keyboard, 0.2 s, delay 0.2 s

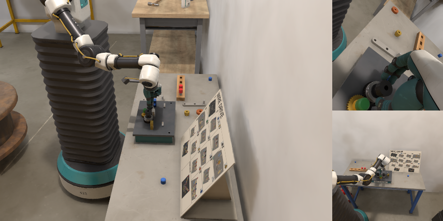R -78 788 1206, 3 100 0, 2 0 100, 31, tips 15 24 124, 24 70 125, 6 70 125, -10 40 66, -21 39 60. Base. Camera 1696, 0 57 82, 100 0 0

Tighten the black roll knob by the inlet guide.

> a1 x2 thumb 0 2 0 index 0 -3 0 middle 0 -2 0
